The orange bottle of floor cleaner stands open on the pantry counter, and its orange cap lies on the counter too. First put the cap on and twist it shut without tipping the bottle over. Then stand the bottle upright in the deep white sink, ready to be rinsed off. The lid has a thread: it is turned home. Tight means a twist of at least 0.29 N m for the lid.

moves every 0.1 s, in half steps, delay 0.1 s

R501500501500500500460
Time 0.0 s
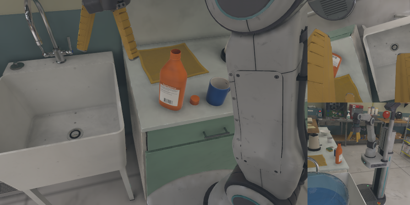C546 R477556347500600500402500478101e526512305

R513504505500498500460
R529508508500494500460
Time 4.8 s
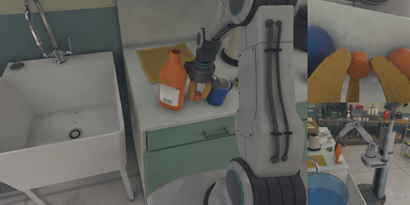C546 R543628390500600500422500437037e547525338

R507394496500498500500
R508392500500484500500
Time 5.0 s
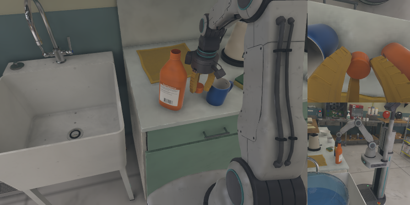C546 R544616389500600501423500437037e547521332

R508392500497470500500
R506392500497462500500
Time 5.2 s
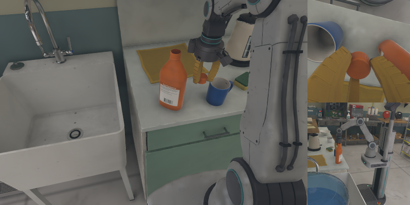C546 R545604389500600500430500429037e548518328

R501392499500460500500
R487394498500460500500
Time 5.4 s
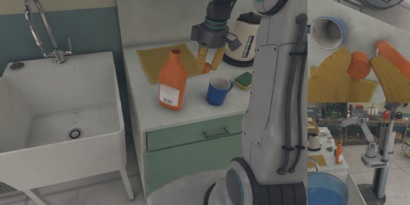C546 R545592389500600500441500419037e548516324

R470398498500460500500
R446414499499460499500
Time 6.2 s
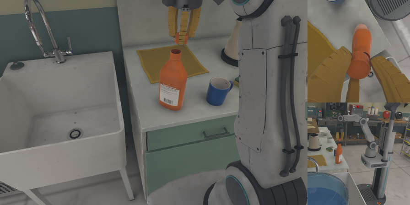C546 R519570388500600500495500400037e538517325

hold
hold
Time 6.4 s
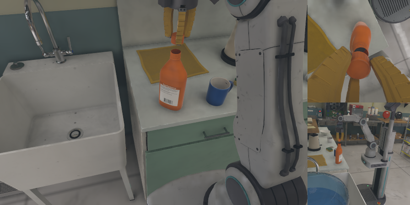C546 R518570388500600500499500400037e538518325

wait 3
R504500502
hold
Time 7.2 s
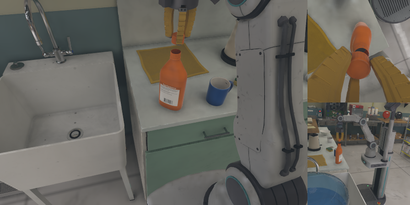C546 R519570388500600500498500400037e538518325

R499526493
R497532494
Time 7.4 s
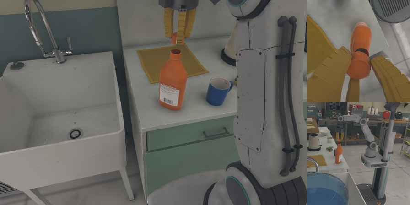C546 R518572388500600500498500400037e538517324

R499530496
R500522497
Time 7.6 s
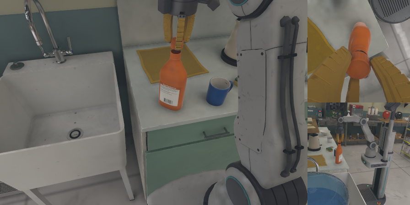C546 R518576387500600500498500400037e538517324

R501512499500494500500
R501506501500472500500
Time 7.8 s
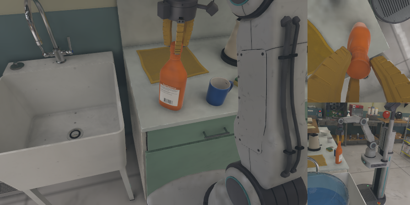C546 R518578387500600500499500400037e538517323

R501504501500448500500
R501502501500438500500
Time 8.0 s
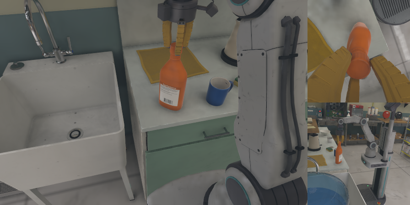C546 R518579387500600500513500401037e538517324

R503502500500440500500
R503502500500462500500
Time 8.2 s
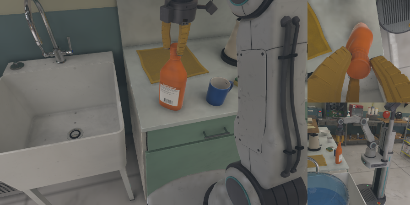C546 R518579387500600500536500407037e538517324

hold
hold
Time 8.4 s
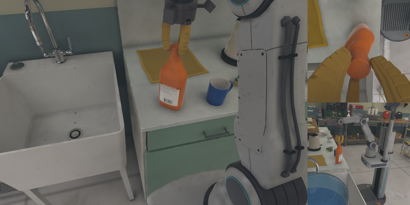C546 R518579387500600500546500411037e538517324

R500502500500454500500
R500502500500408500500
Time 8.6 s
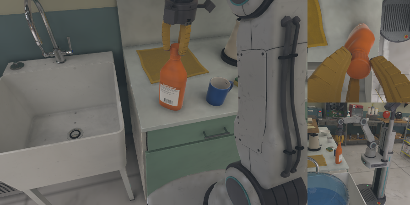C546 R518579387500600500549500413037e538517324

R501504501500392500500
R503504500500398500500
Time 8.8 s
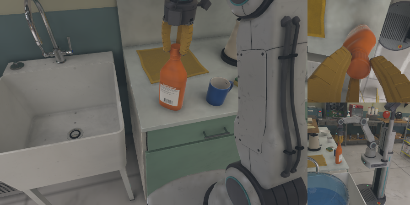C546 R518579387500600500579500439037e538517324

R503504500500424500500
R503504500500452500500
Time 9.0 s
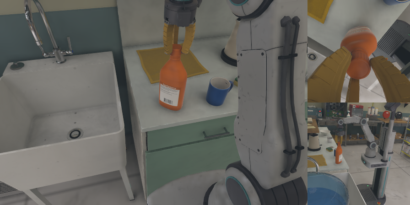C546 R518580387500600500595500470037e538517324

R501506501500464500500
R500508500500464500500
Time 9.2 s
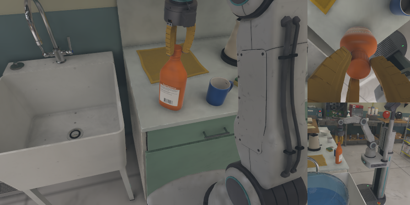C546 R518580387500600500599500485037e538517324

R500508500500464500500
R503506500500468500500
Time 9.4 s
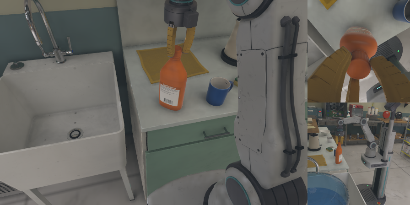C546 R518581387500600500600500499037e538517324

R503508500500494500500
R501510501500528500500
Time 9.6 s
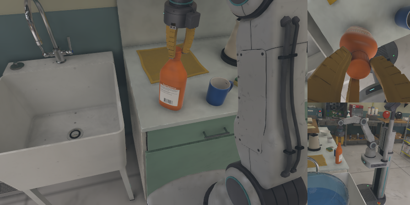C546 R518582387500600500600500509037e538517324

R501508501500564500500
R501508501500592500500
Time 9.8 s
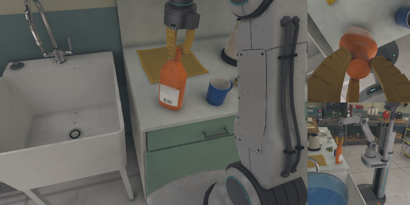C546 R518582387500600500600500494037e538517324

R501508501500606500500
R501508501500608500500
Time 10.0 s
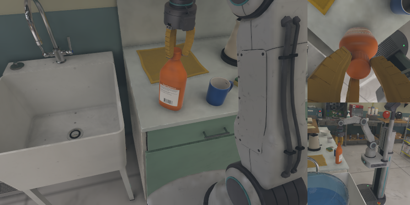C546 R518583387500600500591500459037e538517324

R501508501500608500500
R501508501500608500500
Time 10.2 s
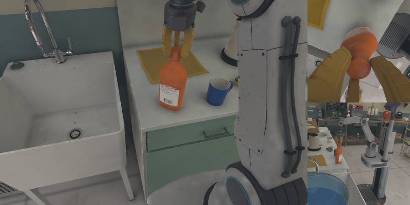C546 R518583387500600500568500427037e538517323

R501508501500608500500
R501508501499610501500
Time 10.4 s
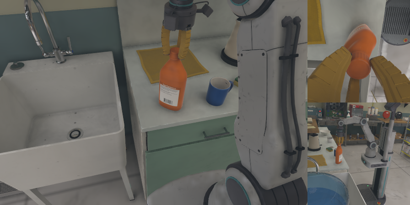C546 R518583387500600501535501406037e538517323

R501508501499610501500
R503508503499608501500
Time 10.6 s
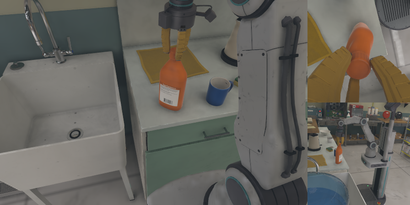C546 R518583387500600500495500400037e538517323

R503508503500608500500
R504508502500608500500
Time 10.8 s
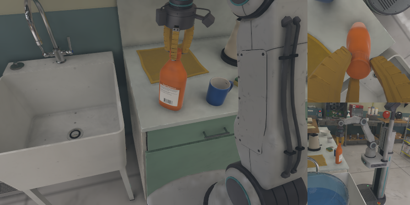C546 R518583387500600500457500410037e538517324

R503508500500608500500
R503508500499608501500
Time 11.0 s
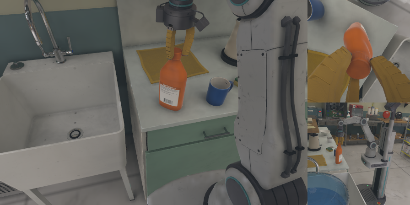C546 R518583387500600501426500433037e538517323

R503508500499608501500
R503508500499610501500
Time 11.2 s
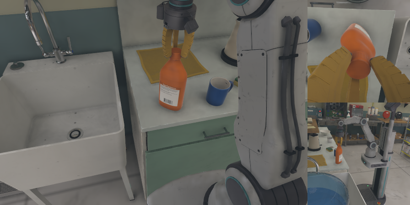C546 R518583387500600501406500467037e538517323

R503508500499610501500
R503508500499608501500
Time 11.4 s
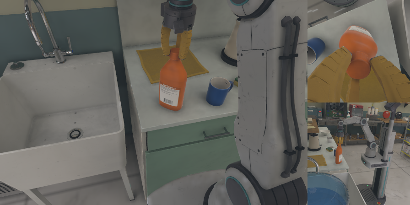C546 R518583387500600501400500506037e538517323

R503508500499608501500
R503508500500602500510
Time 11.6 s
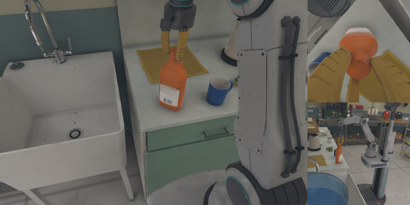C546 R518583387500600500410500544037e538517324

R503504500500564500506
R503500500500524500510
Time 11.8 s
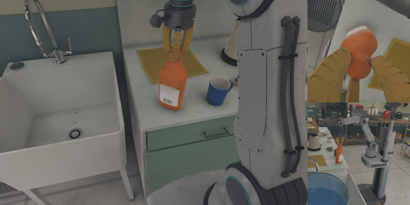C546 R518583387500600501430500571037e538517324

R503498500
R503496500500502500500
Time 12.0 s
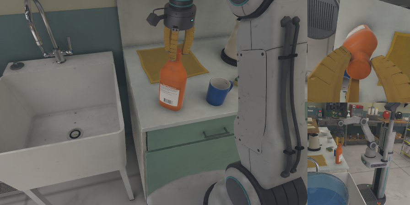C546 R518583387500600500433500574046e538517323

hold
hold
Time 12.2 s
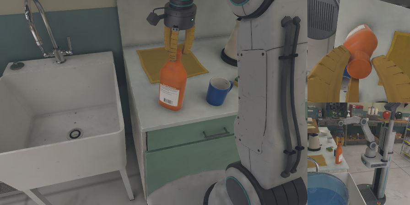C546 R518583387500600500433500575046e538517323

R501490501
R501480501
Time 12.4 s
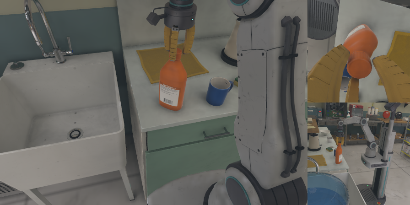C546 R518583387500600500434500575046e538517323

R501476501
R501478499
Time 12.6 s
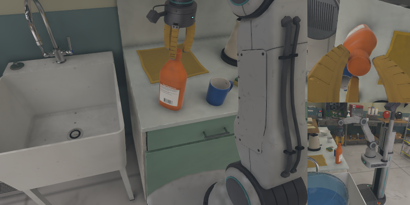C546 R518580387500600500434500575046e538517323

R501488499
hold
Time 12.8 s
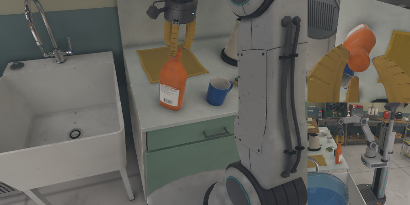C546 R518578387500600500434500575046e538517323

R501500501
R501500501500500500463
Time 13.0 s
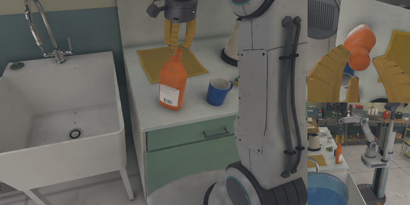C546 R518578387500600500434500575046e538517323

hold
hold
hold
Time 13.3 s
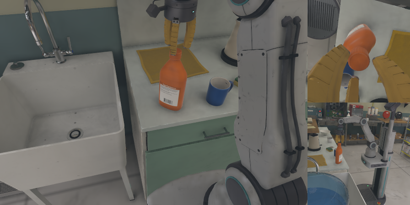C546 R518578387500600500434500575045e538517323

hold
hold
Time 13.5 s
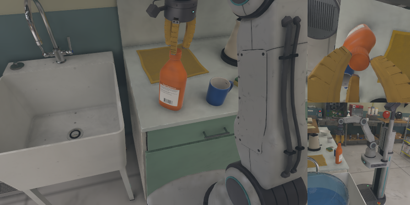C546 R518578387500600500434500575030e538517323

hold
hold
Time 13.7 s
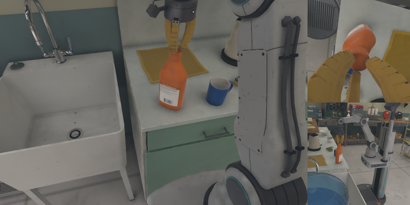C546 R518578387500600500434500575014e538517323

hold
hold
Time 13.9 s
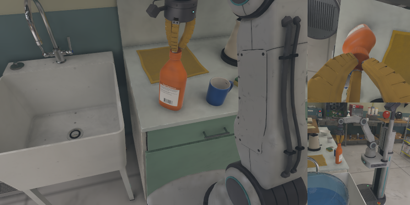C546 R518578387500600500434500575010e538517323

hold
R503508500
R503518500
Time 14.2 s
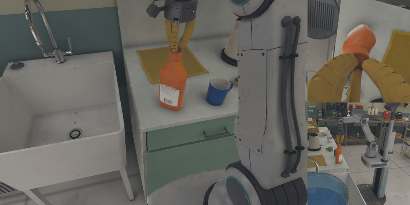C546 R518578387500600500434500575010e538517323

R501526501
R501530501500506500500
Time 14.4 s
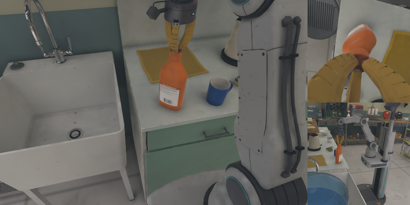C546 R518580387500600501434499575010e538516323

R501532501497540500500
R501530501496576498500
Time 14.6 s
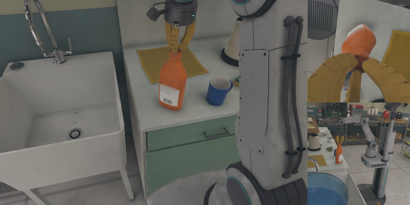C546 R518580387499600502438498578011e538516323

R501530501494594500500
R501530501497598500496
